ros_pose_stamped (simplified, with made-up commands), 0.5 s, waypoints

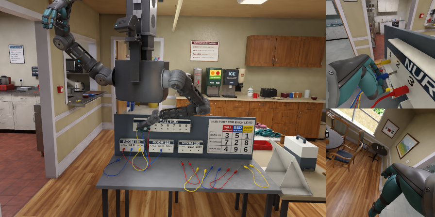R 470 -252 955, 0 0 -100, 100 0 0, 96, tips 15 -12 123, 21 106 124, 4 106 125, -13 107 122. L -252 -74 248, -48 -13 -87, -26 97 0, 2, tips 18 -36 106, 18 -59 107, 6 -45 62, -10 -43 55. Base. Camera 1507 545 812, -95 -25 -19, -26 97 3
right_pose: {position: {x: 0.4704, y: -0.2525, z: 0.9548}, orientation: {x: 0.707, y: 0.707, z: 0.000, w: 0.000}}
right_gripper: {position: 0.0960}
right_thumb: {thumb_x: 0.0149, thumb_y: -0.0120, thumb_z: 0.1231}
right_index: {index_x: 0.0211, index_y: 0.1056, index_z: 0.1242}
right_middle: {middle_x: 0.0039, middle_y: 0.1063, middle_z: 0.1253}
right_ring: {ring_x: -0.0125, ring_y: 0.1067, ring_z: 0.1216}
left_pose: {position: {x: -0.2524, y: -0.0740, z: 0.2476}, orientation: {x: 0.127, y: -0.958, z: 0.035, w: 0.254}}
left_gripper: {position: 0.0017}
left_thumb: {thumb_x: 0.0178, thumb_y: -0.0355, thumb_z: 0.1056}
left_index: {index_x: 0.0182, index_y: -0.0594, index_z: 0.1074}
left_middle: {middle_x: 0.0064, middle_y: -0.0450, middle_z: 0.0618}
left_ring: {ring_x: -0.0101, ring_y: -0.0433, ring_z: 0.0549}
base: {forward: 0.0000, left: 0.0000, turn_left: 0.000}

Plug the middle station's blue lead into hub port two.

right_pose: {position: {x: 0.4701, y: -0.2524, z: 0.9547}, orientation: {x: 0.707, y: 0.707, z: 0.000, w: 0.000}}
left_pose: {position: {x: -0.2567, y: -0.0748, z: 0.2573}, orientation: {x: 0.127, y: -0.958, z: 0.035, w: 0.254}}
left_gripper: {position: 0.0000}
left_thumb: {thumb_x: 0.0190, thumb_y: -0.0445, thumb_z: 0.1016}
left_index: {index_x: 0.0202, index_y: -0.0495, index_z: 0.1014}
left_middle: {middle_x: 0.0064, middle_y: -0.0450, middle_z: 0.0617}
